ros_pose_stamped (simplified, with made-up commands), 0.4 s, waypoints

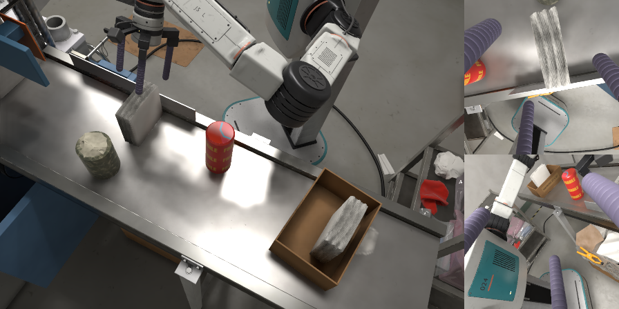R 451 -59 1308, -14 96 -24, 95 20 25, 116. L 618 244 1133, 31 31 -90, 69 -72 -1, 116. Camera 636 855 1803, -21 -44 -87, -95 32 7
right_pose: {position: {x: 0.4510, y: -0.0592, z: 1.3080}, orientation: {x: -0.433, y: -0.656, z: -0.460, w: 0.413}}
right_gripper: {position: 0.1160}
left_pose: {position: {x: 0.6185, y: 0.2441, z: 1.1329}, orientation: {x: -0.904, y: -0.362, z: -0.207, w: 0.091}}
left_gripper: {position: 0.1155}

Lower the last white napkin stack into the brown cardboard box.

right_pose: {position: {x: 0.4502, y: -0.0583, z: 1.3084}, orientation: {x: -0.433, y: -0.656, z: -0.460, w: 0.412}}
left_pose: {position: {x: 0.6339, y: 0.2552, z: 1.0705}, orientation: {x: -0.904, y: -0.363, z: -0.209, w: 0.086}}
